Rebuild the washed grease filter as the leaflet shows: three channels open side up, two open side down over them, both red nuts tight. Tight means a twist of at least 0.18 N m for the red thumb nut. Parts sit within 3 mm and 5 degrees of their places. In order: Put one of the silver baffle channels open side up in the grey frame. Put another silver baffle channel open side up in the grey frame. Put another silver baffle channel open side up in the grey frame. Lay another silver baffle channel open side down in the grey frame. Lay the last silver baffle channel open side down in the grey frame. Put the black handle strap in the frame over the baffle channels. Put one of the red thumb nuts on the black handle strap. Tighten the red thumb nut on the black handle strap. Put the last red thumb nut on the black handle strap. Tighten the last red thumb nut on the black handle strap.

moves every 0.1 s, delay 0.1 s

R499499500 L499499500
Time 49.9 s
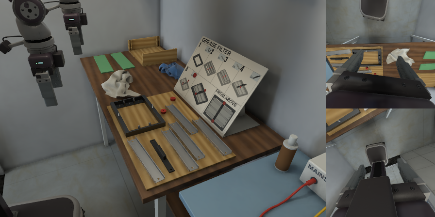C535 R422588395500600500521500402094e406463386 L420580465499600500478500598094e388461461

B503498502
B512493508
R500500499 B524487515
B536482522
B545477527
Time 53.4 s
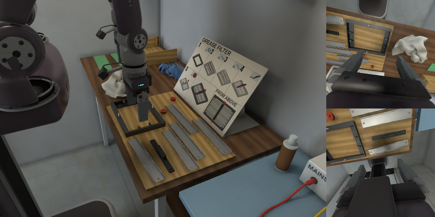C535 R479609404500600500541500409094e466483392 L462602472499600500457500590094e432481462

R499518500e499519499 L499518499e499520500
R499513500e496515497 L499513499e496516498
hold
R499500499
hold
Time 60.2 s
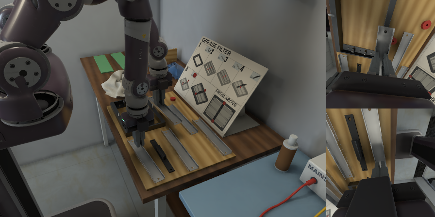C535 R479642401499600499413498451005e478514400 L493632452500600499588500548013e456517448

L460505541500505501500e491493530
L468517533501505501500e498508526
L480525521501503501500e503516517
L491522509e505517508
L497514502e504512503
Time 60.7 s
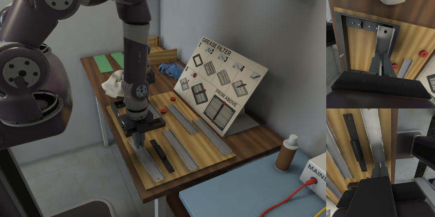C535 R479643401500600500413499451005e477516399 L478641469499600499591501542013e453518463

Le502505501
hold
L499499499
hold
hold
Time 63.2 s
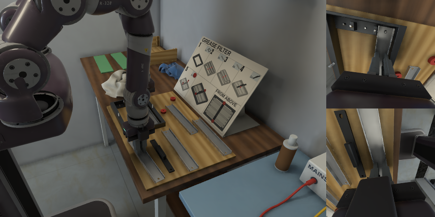C535 R479650401499600500413499451012e479523401 L478649469499600500591501541013e456526463

L499500499500500500504
R499495499 L499496499
R499488499 L499489500
R499475501 L499477501
R499460503500499500500 L499463502500499500500
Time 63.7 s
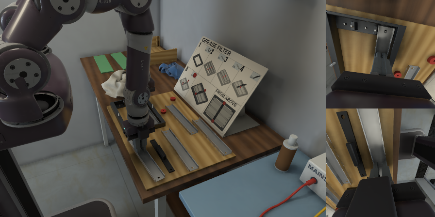C535 R479647401499600500413499451012e478518400 L477647469499600500591501541004e455522463

R496459515500495500500e483461502 L498459511500494500500e491480499
R493471534500490500500e480475518 L496465528500486500500e490485504
R491485551500488500500e488491514 L494474544500479500500e484483526
R490494561500490500500 L493482555499477500500
R488497566500493500500 L493486559500477500500
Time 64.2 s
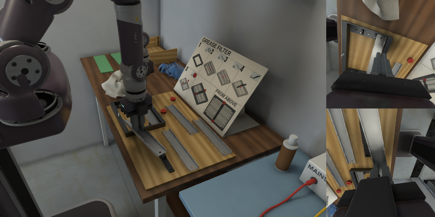C535 R477633414500600500419500441012e469506404 L476630480500600500582500557004e448511469

R487499566500499500500 L493487560501479500500
R487499565500505500500 L493487558501481500500
R488499565501511500500 L492489553501484501500
R489503560501515500500 L494490545501487501500
R491514550501516500500 L496493531501491500500
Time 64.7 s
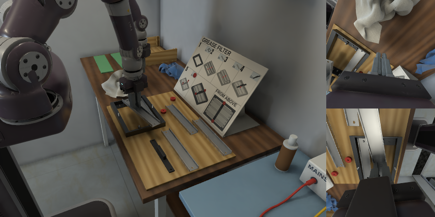C535 R471632449500600499417499444012e457512421 L473624510500600499556501583004e440510485

R493522536501513500500 L498496517501495500500
R496522517502507500500 L500497506
R498516504
R499508499
hold
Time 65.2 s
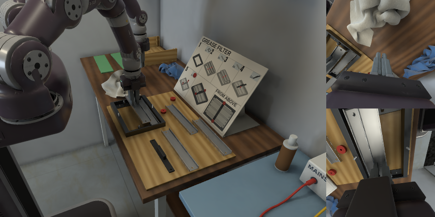C535 R468641465500600499409499459012e454526429 L472622520500600499549501587004e438512490

hold
hold
L499499499
hold
hold
hold
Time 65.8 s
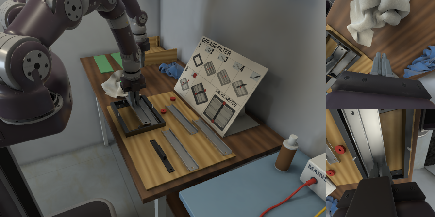C535 R468642465500600500409500459012e454526429 L472622520499600500549501587004e438512490

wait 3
R500499498 L500499498
L500499497
R500499498
hold
hold
R497503499
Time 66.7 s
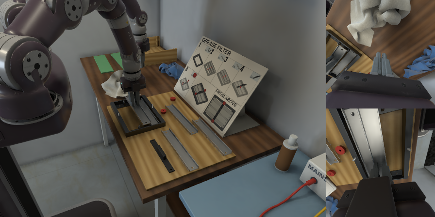C535 R468642465500600500409500459012e454526429 L472622519499600500549501587004e438512490

R496507499
R496508498
R498508498
R499508499
R499508499
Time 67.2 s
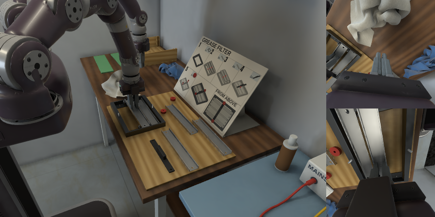C535 R467646464500600500409500459012e454529430 L472622519499600500549501587004e438512490

R499507499
R500505498
R500502498
hold
hold
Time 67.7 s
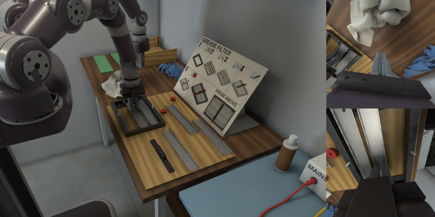C535 R467649464500600500409500459012e454532430 L472622519499600500549501587004e438512490

hold
hold
R499499499500500500494
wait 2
R500499499500500500505
R500496499 L502499496500501500500
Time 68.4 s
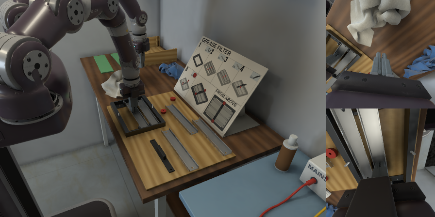C535 R467649464500600500409500459003e454532430 L472622519499600500549501587004e438512490

R500489499 L506500490500502500500
R501476497 L513502479500505500500
R502461495500501500500 L521504467500509500500
R509460483500504500500 L528505457500512500500
R520472465500507500500 L533506451500514500500
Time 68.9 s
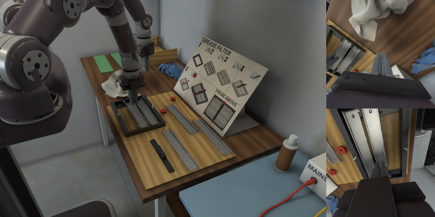C535 R468637463500600500408500460006e454524428 L479624509499600500557501582004e442512485

R529486451500508501500 L535508448500514499500
R532494446499508501500 L536508448500514499500
R533498444499507500500 L535508448500515499500
R532500443499505499500 L535507447499515499500
R532500443499501499500 L535507447499515499500
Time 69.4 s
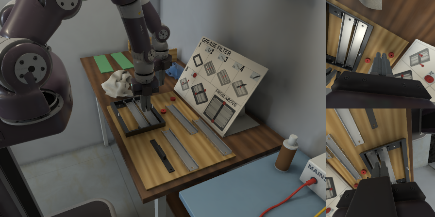C535 R484632438499600501404500473006e465512415 L498629482499600500577501564004e453518469

R533499444499498500500 L535507448499515499500
R531499446499496500500 L531514454500513499500
R529500450499494499500 L523526466500509499500
R523500459499493499500 L512530480499505499500
R516499472499495500500 L504524492499502499500
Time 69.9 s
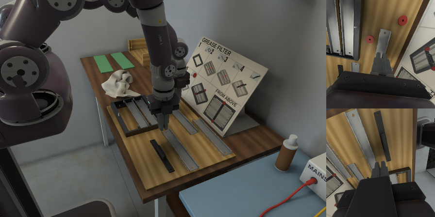C535 R501632410499600501406500467006e479509397 L513638460499600501589501546004e462532454

R508499485499497500500 L500514499
R502499494 L499506501
hold
hold
hold
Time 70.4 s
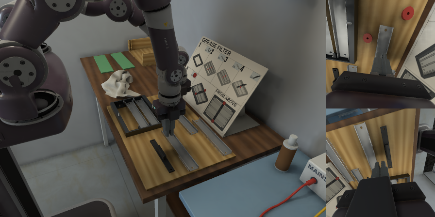C535 R504632404499600500407499463006e483509392 L514643459499600500589501545004e463538453

hold
hold
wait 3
R499500501 L498499501
hold
L499499501
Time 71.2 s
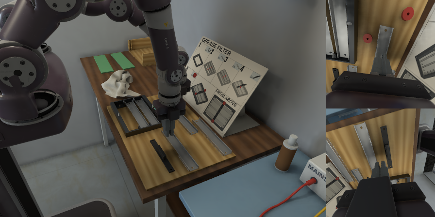C535 R504632405499600500407499463006e483509392 L514643459499600500589501545004e463538453

hold
hold
L499506500500501500500
L499513501
L499516501
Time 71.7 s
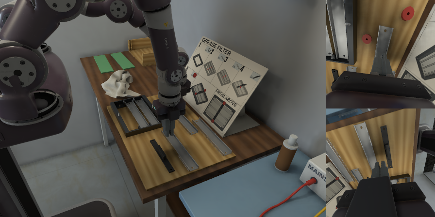C535 R504632405499600500407499463006e483509392 L514645459499600500590501544004e464539453

L499514501
L499508500
hold
hold
hold
hold
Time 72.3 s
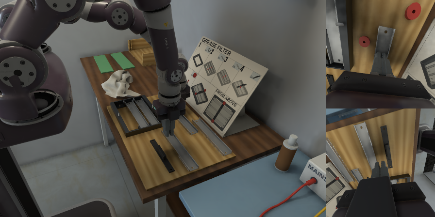C535 R504632405499600500407499463006e483509392 L514650459499600500590501544004e464545453

L499499500500500500511
hold
hold
hold
L499495500
L499488500
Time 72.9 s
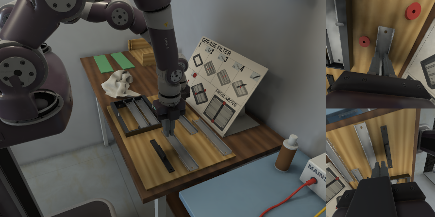C535 R504632405499600500407499463006e483509392 L514650459499600500590501544013e464545454

L498477500
L497463500
R501499503 L485460500
R505499510500499499500 L466468500
R510506517500497499500 L450480501
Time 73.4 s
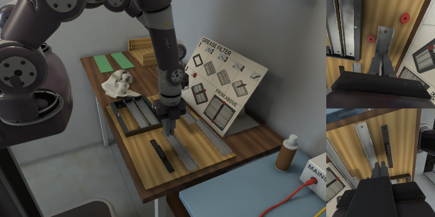C535 R505632406499600500407499463006e483510392 L510635459500600500590500544013e462531453

R514518522500496500500 L441491501500501501500
R512525518 L438497501
R506523510 L437499500500501501500
R501515503 L436499500
L436499500500501501500
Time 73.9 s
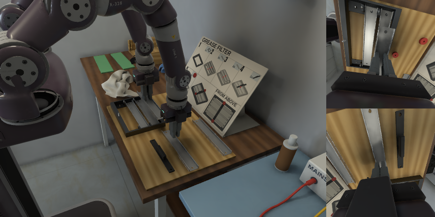C535 R510642414499600499409499459006e486520398 L479632460501600500590500543013e451512455

L443506500
R499499500 L455518500
L471523500
L487521500
L496513499
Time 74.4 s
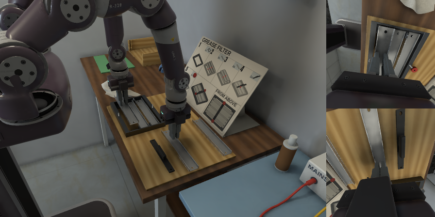C535 R510643414499600500409499459006e486522398 L457639460500600500591500542013e447511457

L499505499
hold
hold
hold
hold
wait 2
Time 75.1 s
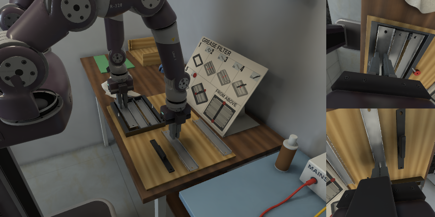C535 R510643414499600500409499459006e486522398 L457642460499600500591501542013e449515458

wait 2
R499507500500499500500 L499504499
R499514501 L500508499500501500500e508509501
R500516501 L500510499e509511501
R500514501 L500510500e508510502
R499509500 L498509500e505510501
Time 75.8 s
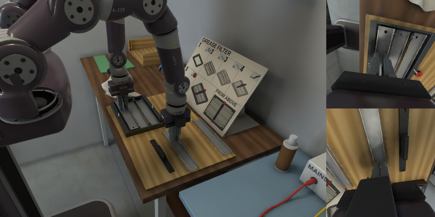C535 R510649414499600500409499459006e488528399 L457646459499600500591501541013e452519458

L499507500e503508500
L499507499e503508500
R499498499 L499506499e503507501
Le502504501
hold
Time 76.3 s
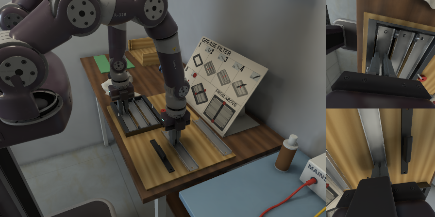C535 R510650414499600500409499459006e488528399 L457649459499600500591501541012e453522458

hold
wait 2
R499499500500500500510 L499502500500500500494
hold
L499501500500500500504
hold
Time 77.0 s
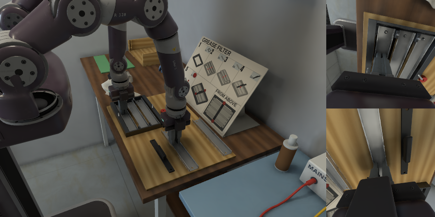C535 R510650414499600500409499459013e488528399 L457650459499600500591501541003e453523458

R499496500 L499494500
R499490499500500499500 L499485500
R499478499 L501471500500500499500
R499465499 L504455500501500497500
R497456499503500495500 L518447503503500486500
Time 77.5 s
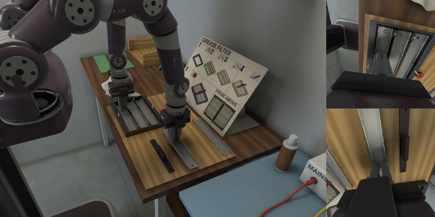C535 R510646414500600500409500459012e487524399 L457643460500600500591500541004e451516458

R495453498508500488500 L539448508506500470500
R494458497513499481500 L550455510504507459500
R496467498516500475500 L549464505499519457500e488499524
R496473505519491475500 L544471499492527457500e498517546
R491477517520475480500e494495491 L538474495485530457500e500533559
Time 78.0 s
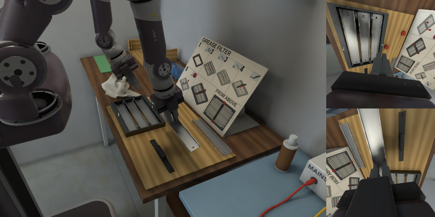C535 R508623413531593521416537461012e474502390 L479618462557582496580446526004e439503466

R485479528524464484500 L532474494482531458500
R480478532531461487500 L525474494482533459500
R477477530537461490500 L518476494486536461500
R477476526540463492500 L511480493493539464500
R478477520539463492500 L507485493498537468500
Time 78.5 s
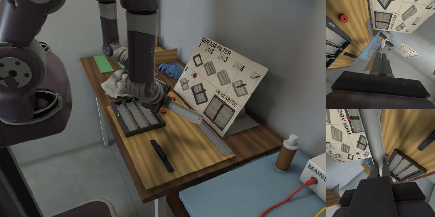C535 R501612426524562575458576451012e482508380 L493606460577526442540409512004e440523487

R479479515537461490500 L504489492501533473500
R480483511532463489500 L504493490502524481500
R481487509525468490500 L505496487501514489500
R483491510518476492500 L504497488501506494500
R487496513511486495500 L501498494500502497500
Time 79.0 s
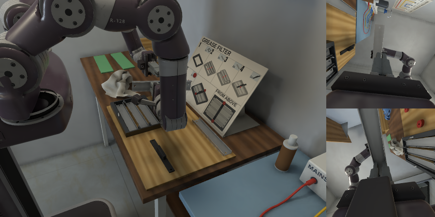C535 R491602436470508595494599490012e495530376 L497601455544501410503400501004e446539489

R491499511505494497500
R495499506
hold
R500499499500500500500
hold
